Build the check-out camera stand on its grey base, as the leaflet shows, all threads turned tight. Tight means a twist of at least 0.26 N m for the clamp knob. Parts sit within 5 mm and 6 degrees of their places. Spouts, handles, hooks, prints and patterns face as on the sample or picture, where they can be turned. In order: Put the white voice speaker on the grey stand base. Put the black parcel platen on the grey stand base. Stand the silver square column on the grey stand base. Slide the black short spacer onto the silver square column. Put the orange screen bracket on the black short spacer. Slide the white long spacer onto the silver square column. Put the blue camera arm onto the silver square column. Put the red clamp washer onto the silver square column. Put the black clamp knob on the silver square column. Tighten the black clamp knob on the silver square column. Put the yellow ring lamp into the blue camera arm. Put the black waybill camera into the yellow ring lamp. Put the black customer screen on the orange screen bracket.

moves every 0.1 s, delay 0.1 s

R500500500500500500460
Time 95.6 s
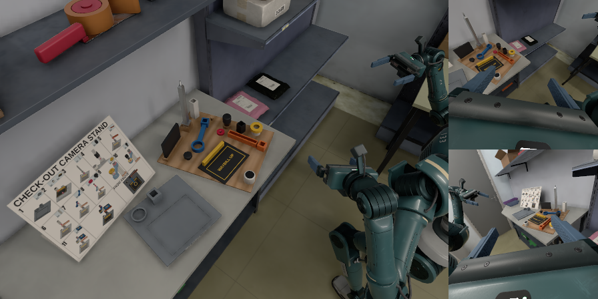C551 R644673477407507464464504593110e734732484 L573667375489550586599514505110e600705298

R504505499500500499460
R510512498501499497461
R519522498502498495500
R528532497503498494500
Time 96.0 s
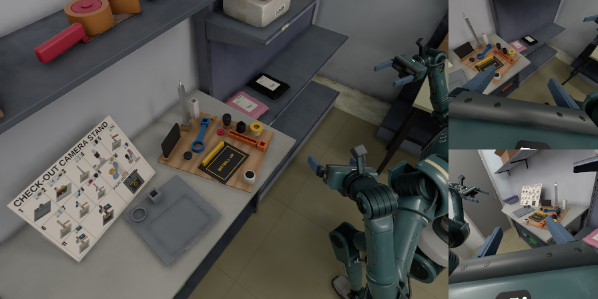C551 R647676476408511463464504593085e737733483 L573667375489550586599514505110e600705298

R534539495503498494500
R536541495502498494500
R536541495502498494500e537516472
R534540495503497495500
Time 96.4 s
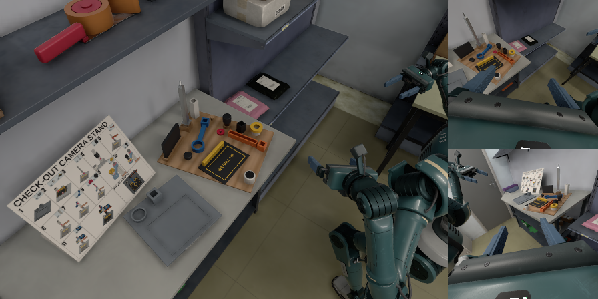C551 R662693474410520462462504592069e753739475 L573667375489550586599514505110e600705298

R529534495502498496500
R521524497501499496500
R512514498501499497500
hold
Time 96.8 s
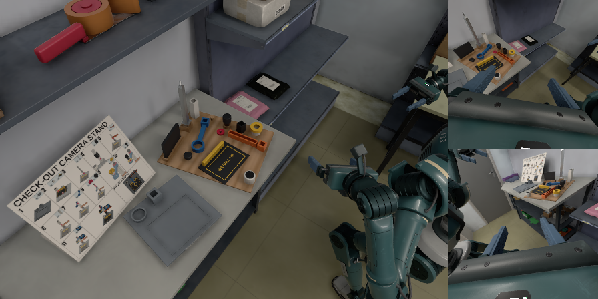C551 R673706473412527460460504591069e765744464 L573667375489550586599514505110e601705298

R500501500
hold
hold
R500498500 L500498500
R500494500e500494500 L500494500e500494500
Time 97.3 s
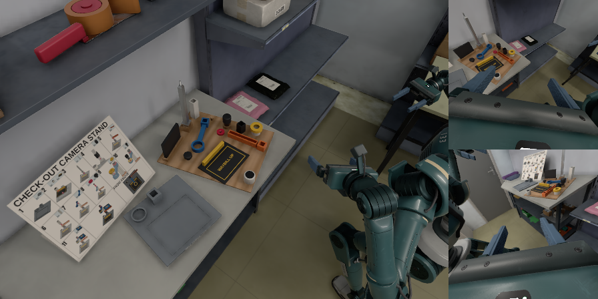C551 R673707473413527460459504591069e766744463 L573667375489550586599514505110e601705298

R500488500e500487499 L500488500e500487500
R500482500e500482499 L500482500e500481500
R500477500e499479502 L500477500e498478500
R500473500e499477504 L500473500e496475501
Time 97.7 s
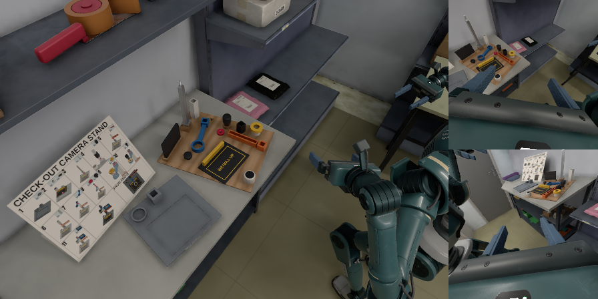C551 R673702472413527460459504591069e766739463 L573662375489550586599514505110e600700298

R500477500e500478502 L500476500e498477500
R500480500e500480500 L500480500e500479500
R500480500e500481500 L500481500e500481500
R500481500e500481499 L500481500e500481500
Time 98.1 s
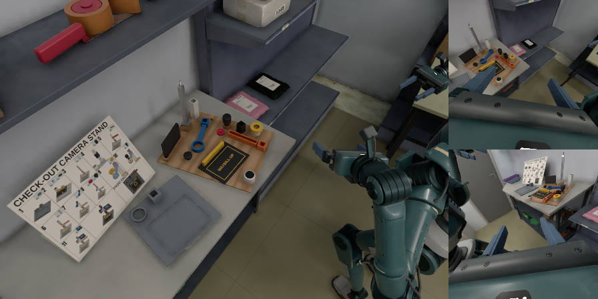C551 R673691472413527460459504591069e766729465 L573651375489550586599514505110e599690298

R500481500e500480499 L500481500e501481500
R500480500e500480499 L500480500e501480500
R500480500e500480499 L500480500e501480500
R500479500e500479500 L500479500e500479500
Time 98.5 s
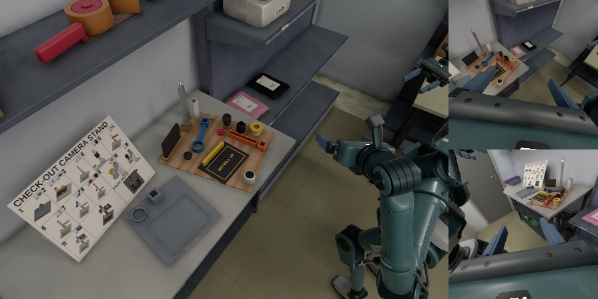C551 R673682472413527460459504591069e766720464 L573642375489550586599514505110e599681298

R500479500e500479500 L500479500e500479500
R500479500e500479500 L500479500e500479500
R500479500e500479500 L500479500e500479500
R500481500e500480499 L500481500e501480500
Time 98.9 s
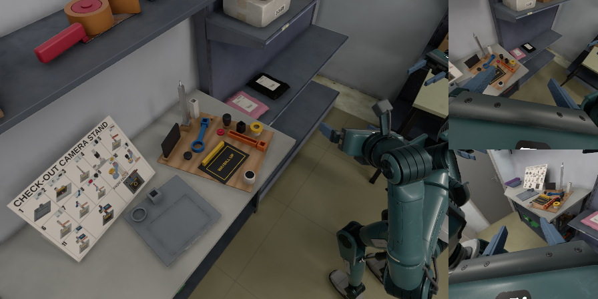C551 R673673472413527460459504591069e766711464 L573633375489550586599514505110e599672298

R500485500e501482496 L500485500e504483499
R500491500e501487495 L500491500e504489499
hold
L500499500
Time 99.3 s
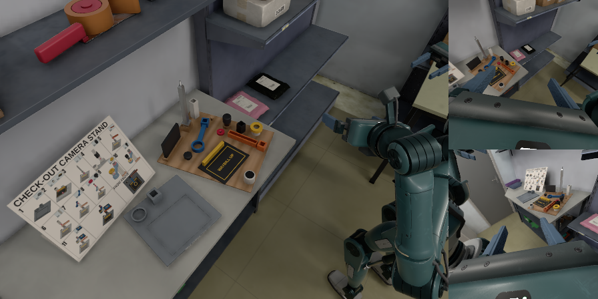C551 R673667472413527460459504591069e766704463 L573627375489550586599514505110e600665298

hold
hold
hold
hold
B501502501
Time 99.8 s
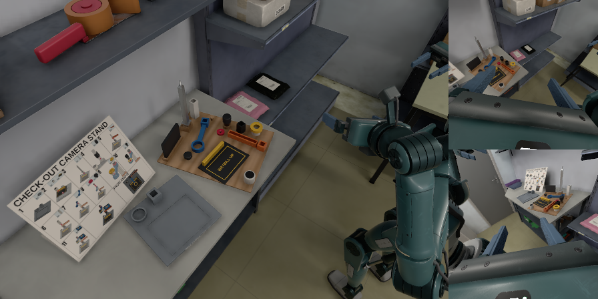C551 R673667472413527460459504591069e766704463 L573626375489550586599514505110e600665298

B502504502
B503507503
B505509503
B506512504
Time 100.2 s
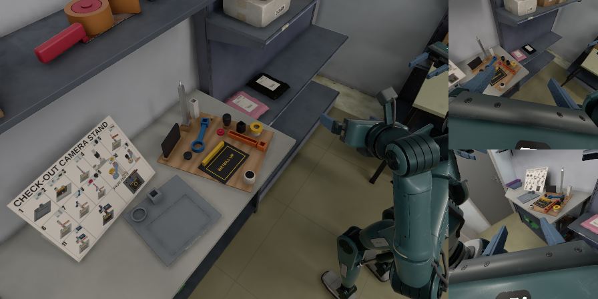C551 R670666472413527459459504591069e764704463 L571626374488550586599514506110e599665297

B507514506
B508517507
B510519507
B511521508
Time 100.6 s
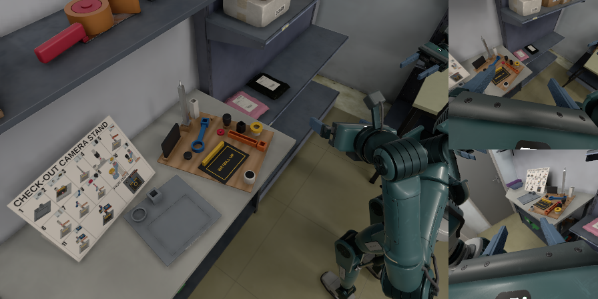C551 R662666471414527458457504590069e756703464 L564626371486550586599514507110e594665295

B512523509
B513525510
B513527511
B514529512
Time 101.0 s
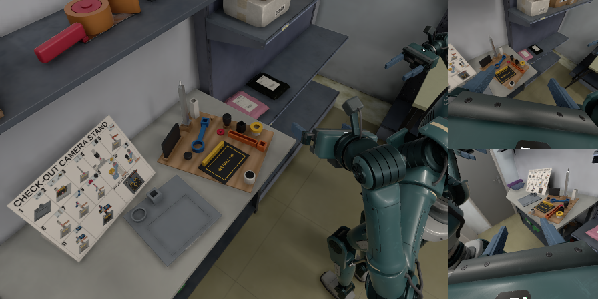C551 R647666470415527455454504589069e743703465 L553626367484550585598514510110e585665292

B515531512
B516533513
B517534514
B518535514
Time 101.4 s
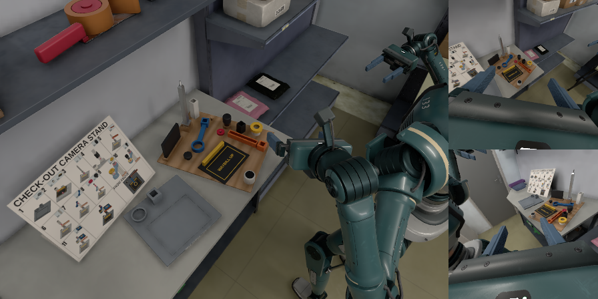C551 R629666467417527452451504587069e725703466 L538626361481550584598514514110e574665287

B518536514
B518538515
B519539515
B520539515
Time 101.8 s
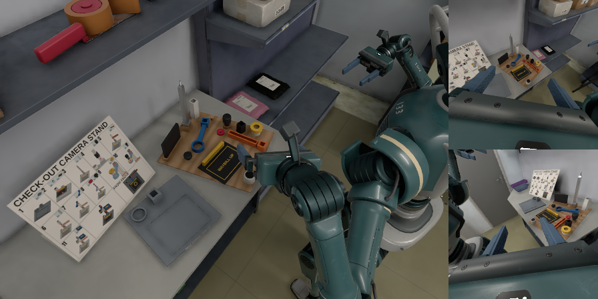C551 R607666462419527448447504585069e703703466 L521626352477550584597514518110e560665281

B520539516
B519540516
B519540516
B520540516
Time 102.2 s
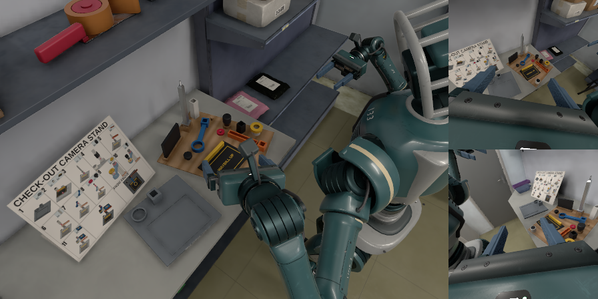C551 R584666457421527444443504582069e680703465 L503626343473550582596514523110e546665273

B520541516
B520540515
B520539515
B519539516
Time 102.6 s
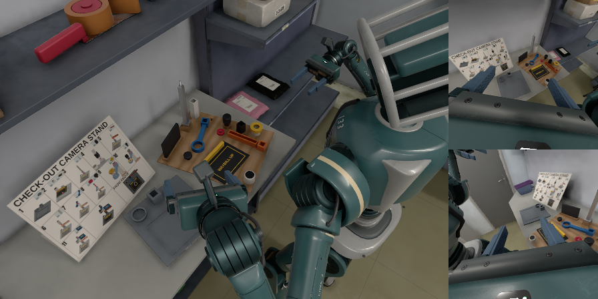C551 R561666450424527441439504579069e656703462 L486626332469550581595514527110e532665265

B518538516
B518537515
B518536514
B518535514
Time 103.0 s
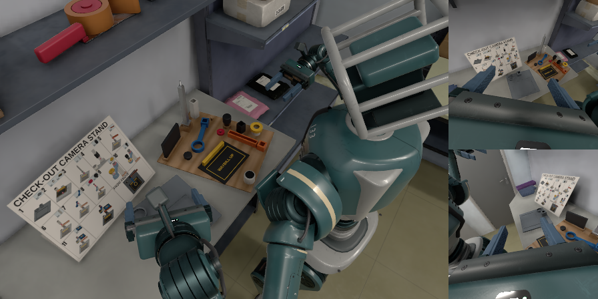C551 R539666442427527437436504576069e634703459 L470626321465550579594514532110e519665256

B517533513
B516532512
B515531512
B514529512
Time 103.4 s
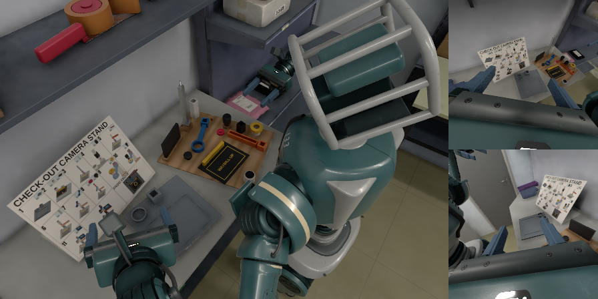C551 R521666435430527434433504574069e614703456 L456626311462550578592514535110e507665248

B513527511
B512525510
B511522509
B511520508
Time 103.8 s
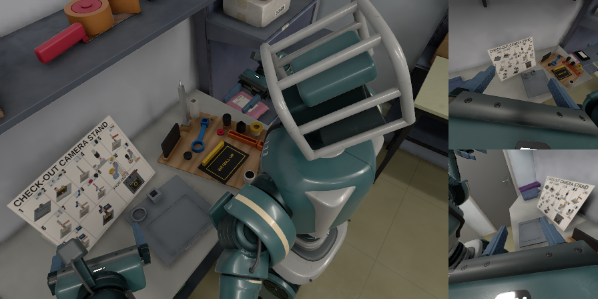C551 R506666428432527432430504572069e598703452 L446626303460550577591514538110e499665240

B510518507
B508516506
B507514505
B506511505
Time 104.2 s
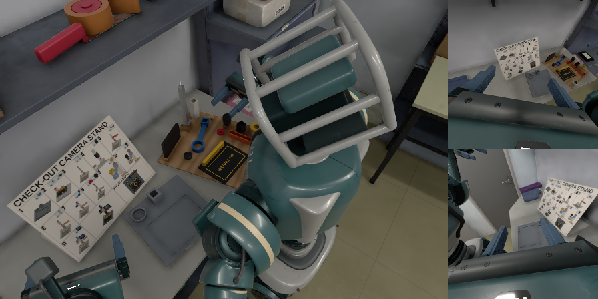C551 R497666424433527431429504570069e588703449 L439626297458550576590514540110e493665236

B504509504
B503506502
B502504501
hold
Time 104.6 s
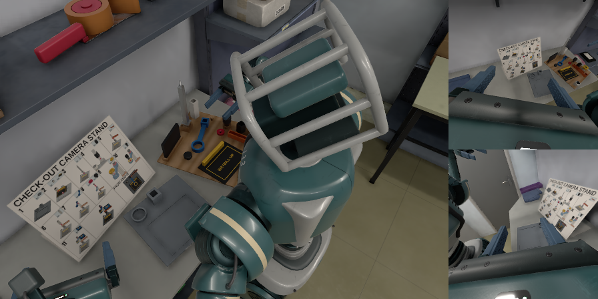C551 R492666422434527430428504570069e583703448 L436626294457550576590514541110e490665233

hold
hold
R504508500502499498500
R509519500504498496500
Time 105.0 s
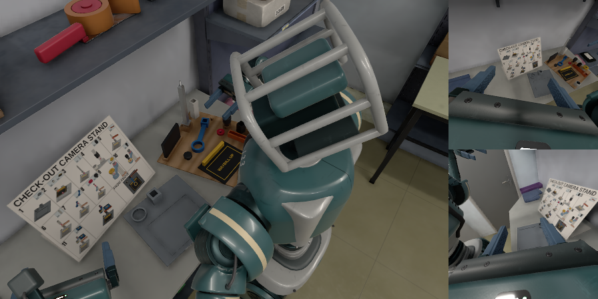C551 R492667422434528430428504569069e582703448 L436626294457550575590514541110e490665233

R515532499507497494500
R521543499510496492500
R524549500512495491500
R524551500513495490500
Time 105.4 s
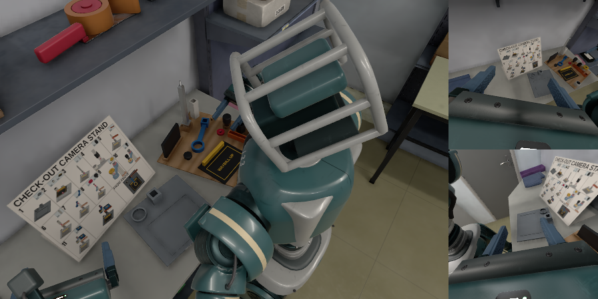C551 R501685422443545432424503565069e594702445 L436626294457550576590514541110e490665233

R524551500513495490500e524495492
R525551500514494490500e522494492
R525550501515494490500e521492494
R525550501515494490500e520491495
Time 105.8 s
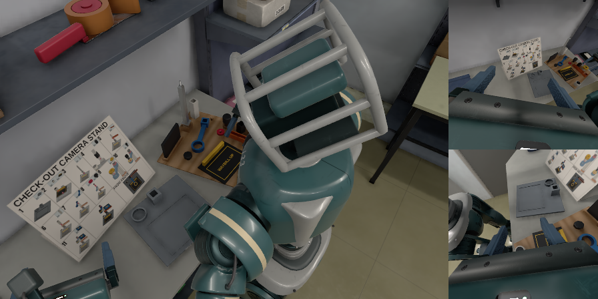C551 R510704422454563438420501560069e602701442 L436626294457550576590514541110e489665233

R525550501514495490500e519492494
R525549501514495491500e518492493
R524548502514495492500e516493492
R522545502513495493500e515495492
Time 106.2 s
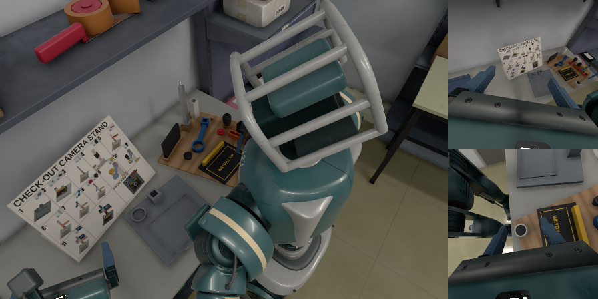C551 R521726423469581450416500554069e610697439 L436626294457550575590514541110e490665233

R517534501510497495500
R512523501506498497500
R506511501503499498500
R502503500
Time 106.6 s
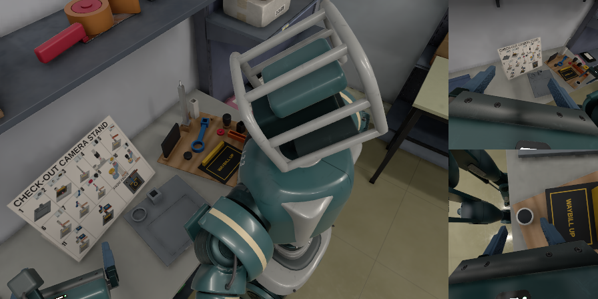C551 R527739423476588460413499550069e615695436 L436626294457550575590514541110e490665233

R500500500
hold
R498500501
R491501503
R484502506
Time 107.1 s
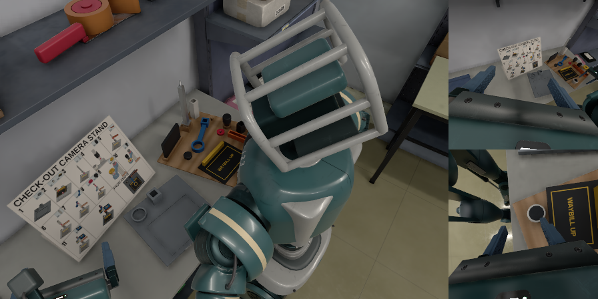C551 R527740424477589460413500550069e614696437 L436626294457550575590514541110e490665233

R481506506
R482512503
R486519496
R490523490
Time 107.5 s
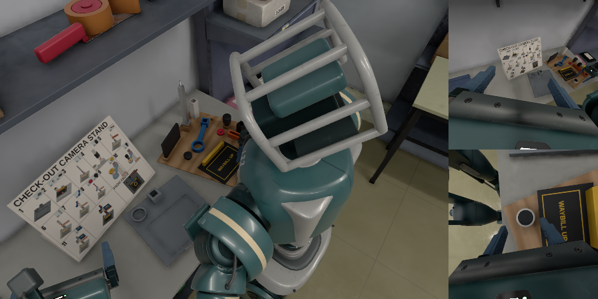C551 R520743426477589460413500550069e607700438 L436626294457550575590514541110e490665233

R494521490
R496514493
R499507496e499505493
hold
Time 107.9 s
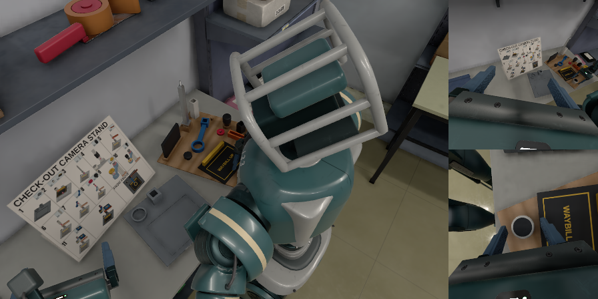C551 R517752422477589460413500550069e604705434 L436626294457550575590514541110e490665233

R500500500
R500500500501500500469
hold
hold
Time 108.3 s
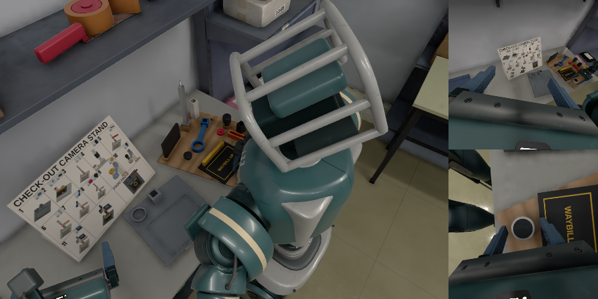C551 R517752422476589461413499550064e604705433 L436626294457550575590514541110e490665233

hold
hold
hold
R500498500
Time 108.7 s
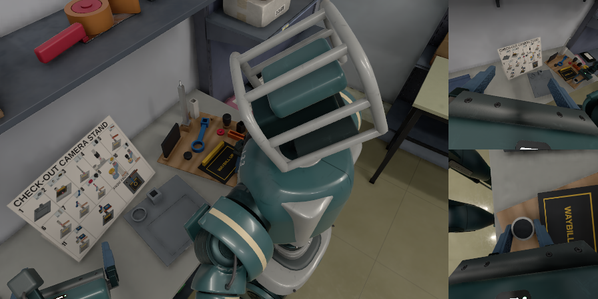C551 R517752422476589461413499550043e604705433 L436626294457550575590514541110e490665233

R500491501
R498483501
R494481498499502500500
R488482495499504500500
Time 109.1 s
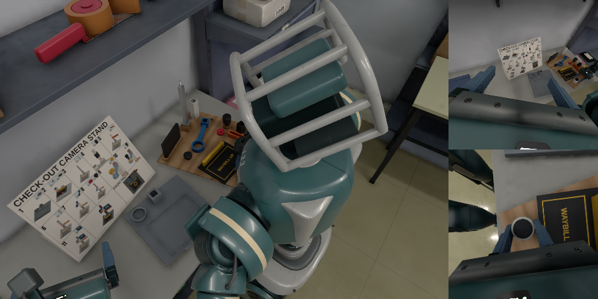C551 R516747422476589461414499550043e604704435 L436626294457550575590514541110e490665233

R477484490500508500500
R466486485500511500500
R458487482500513500500e461523487
R453487480500514501500e454523484
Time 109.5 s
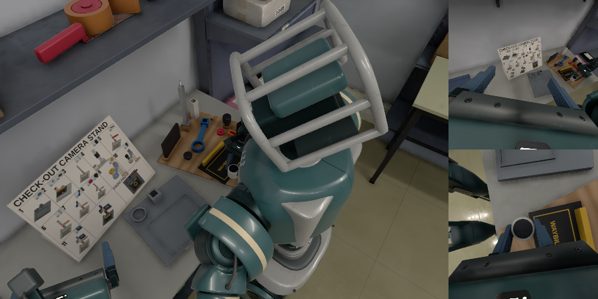C551 R505740417471589464421500561043e596709434 L436626294457550575590514541110e490665233

R452488478500514501500e451519483
R452489478500513500500e450514483
R451490478500512500500e450510482
R451492478500511500500e451506483
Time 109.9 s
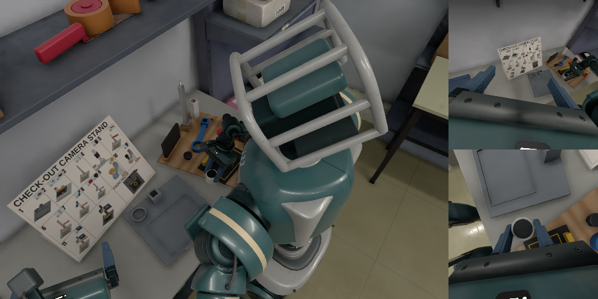C551 R484736408464589470435499576043e575717427 L436626294457550575590514541110e489665233

R451494478500510501500e454499493
R452495478500510501500e455493501
R452496478499509501500e455489501
R452497477499508500500e455486500
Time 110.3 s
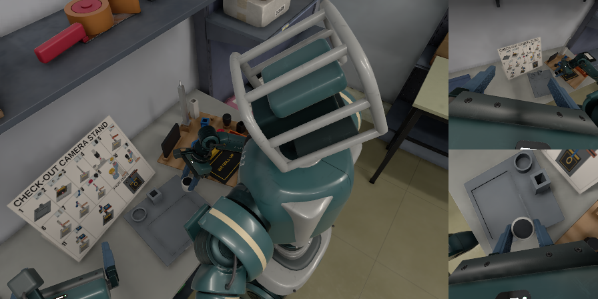C551 R463733398460588476448499585043e554717423 L436626294457550575590514541110e489665233

R452499477500508500500e456483500
R452501478500508501500e456479501
R452504478500508501500e457475501
R453507478500508501500e457472498
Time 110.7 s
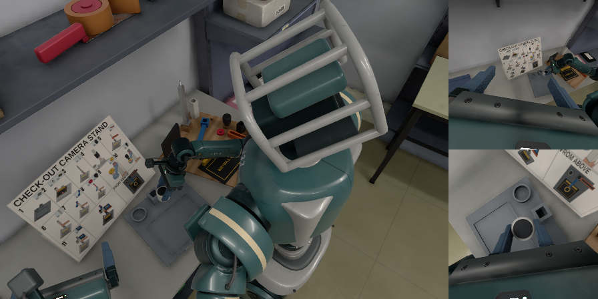C551 R439734387457588482460499592043e529707423 L436626294457550575590514541110e489665233

R456512479500508500500e460471494
R460516481499508500500e464472490
R471517487499507501500e475479490
R483516493500504501500e486487493
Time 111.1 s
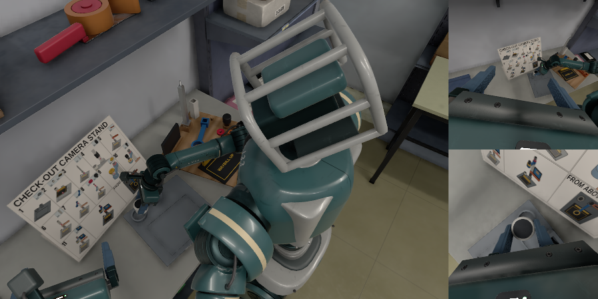C551 R423739380455588487470499595043e516697420 L436626294457550575590514541110e489665233

R493510498499502500500e494493497
R498503500499501500500e498498500
hold
hold
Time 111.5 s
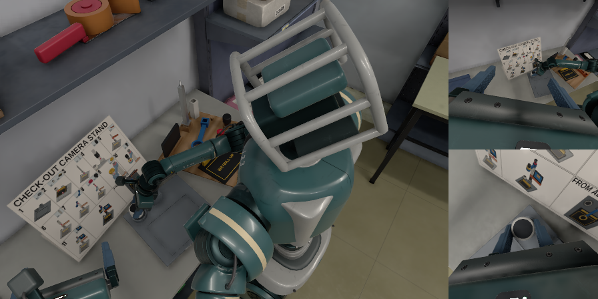C551 R420742378454588488473500596043e512693418 L436626294457550575590514541110e490665233

R500503502
R500506504500500499500e498497503
R500506504e497494504
R500504503e498495504
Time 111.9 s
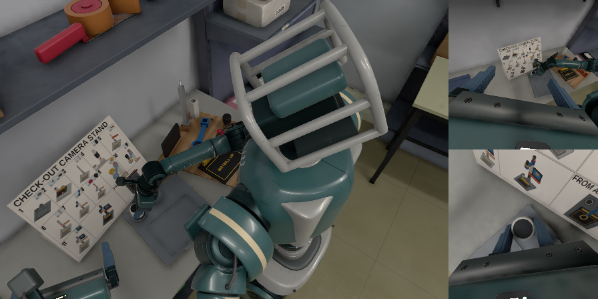C551 R420744380455588488473500596043e512693418 L436626294457550575590514541110e489665233

R500506501
R500510501
R500510500
R500508499
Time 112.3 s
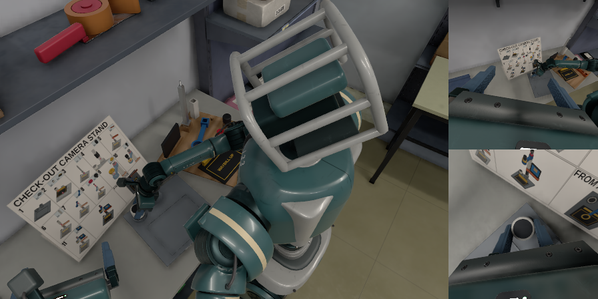C551 R420747380455588487473500596043e511692419 L436626294457550575590514541110e490665233

hold
R500501500
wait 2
R500502500
R500505500
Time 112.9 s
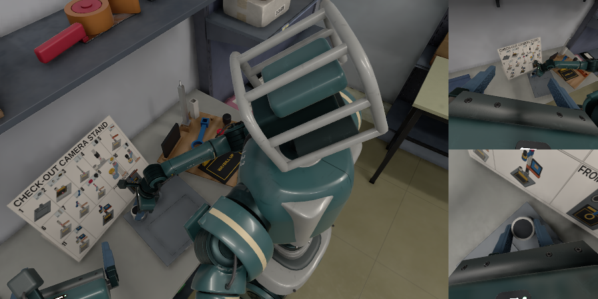C551 R420749380455588487473500596043e512693418 L436626294457550575590514541110e490665233

R500506500
R500505500
hold
R500502500500500500526
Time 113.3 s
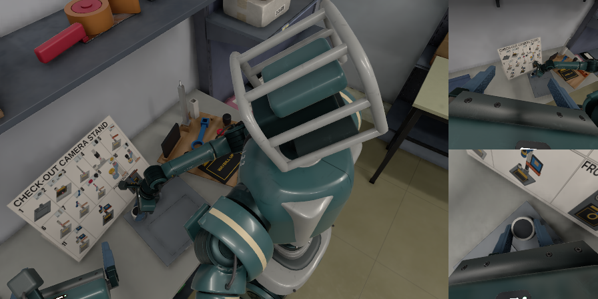C551 R419751380455588488473500596043e512693417 L436626294457550575590514541110e490665233

hold
hold
hold
hold
R500500500500500500500
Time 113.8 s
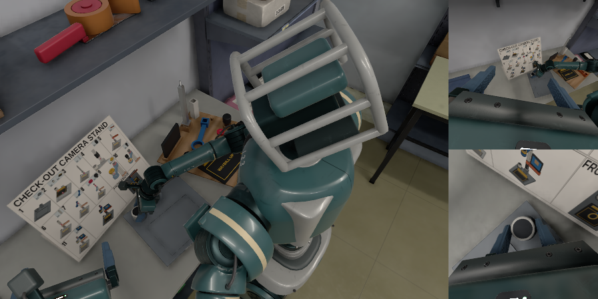C551 R419751380455588488473500596055e512693417 L436626294457550575590514541110e490665233

hold
hold
R501499501
R504492502
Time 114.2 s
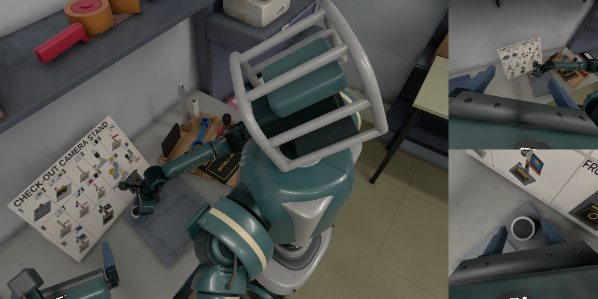C551 R420751380455588488473500596069e512693417 L436626294457550575590514541110e490665233

R508483503
R513476504
R516475507500499499500
R517483512501496498500
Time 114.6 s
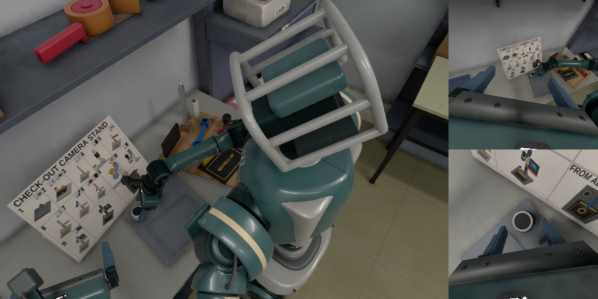C551 R424743382455588488473500596069e514693422 L436626294457550576590514541110e490665233

R518494518501493497500
R525500527502489495500
R532501535502487494500
R536502540502486494500
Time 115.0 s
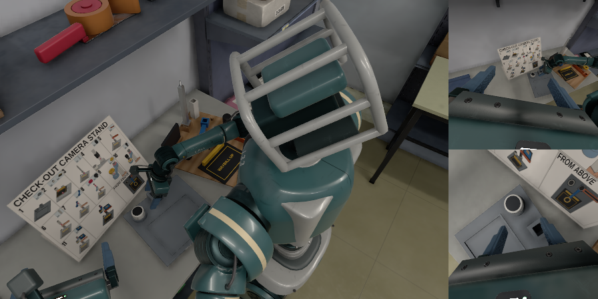C551 R434740391462591485461499592069e519692433 L436626294457550576590514541110e490665233

R538502542503486494469
R538501542503487494500
R537501541503488495500
R536501542503489496500
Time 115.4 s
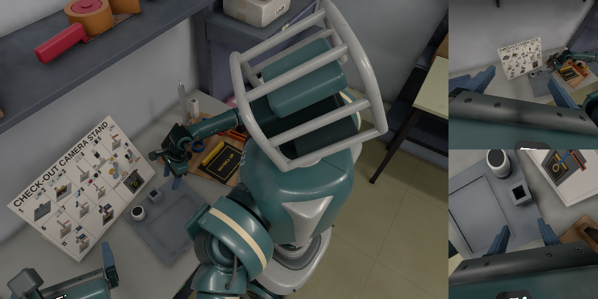C551 R450740409473594482444499583054e531690448 L436626294457550576590514541110e490665233

R536501542503490496500
R537501542503491496500
R537501541503492496500
R536501542502492497500
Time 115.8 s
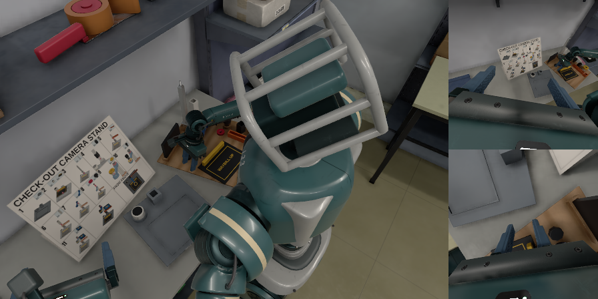C551 R469741429481597484431499572038e549684462 L436626294457550576590514541110e490665233

R536501542502492497500
R536502541503492497500
R534501538503492497500
R526500530503493498500
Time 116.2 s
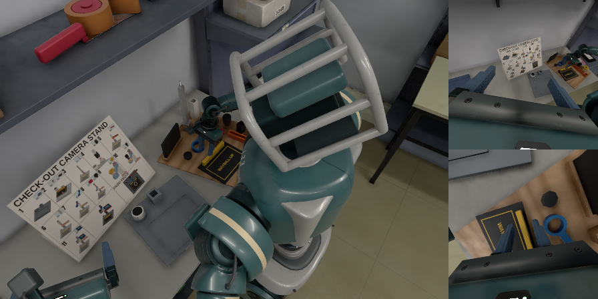C551 R482741445486598485424499564038e561680467 L436626294457550576590514541110e490665233

R518500521502495498500
R508500511501497499500
hold
R500500500
